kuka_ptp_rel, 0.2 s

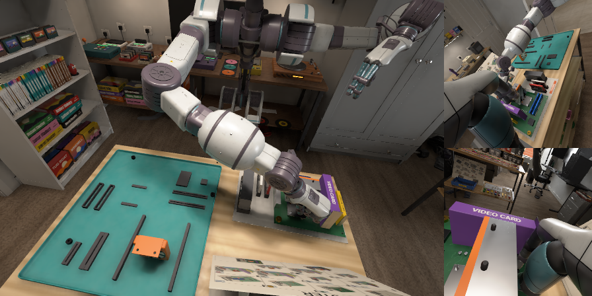R joints 105 8 -101 78 98 -39 -3, 682 285 64, -19 8 -98, 34 94 1, 2, tips 23 42 154, 24 74 155, 9 55 82. L joints 121 119 -71 139 119 -74 -17, 331 429 385, 0 0 -100, -77 64 0, 119, tips 21 12 152, 34 -127 155, 9 -129 155. Torso joints 478. Base. Camera 1107 16 694, -74 -7 -67, -15 99 7

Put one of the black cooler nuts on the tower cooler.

R: PTP_REL {A1 -0.32, A2 -0.09, A3 0.59, A4 -0.62, A5 1.00, A6 -1.01, A7 -2.05}
R: GRIP(0.0)
